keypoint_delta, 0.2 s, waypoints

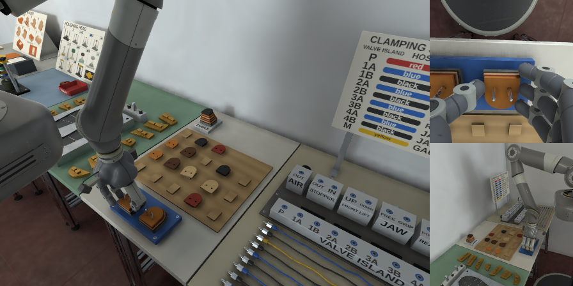R -251 596 514, 1 100 6, -79 -3 61, 47, tips 0 -36 175, 30 32 178, 0 35 178, -30 33 178. Base. Camera 1451, 0 60 80, 100 -1 0

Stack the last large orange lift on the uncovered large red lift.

R500499500489500509511501492t500502500i500501500m500497500r500501500 B500500499
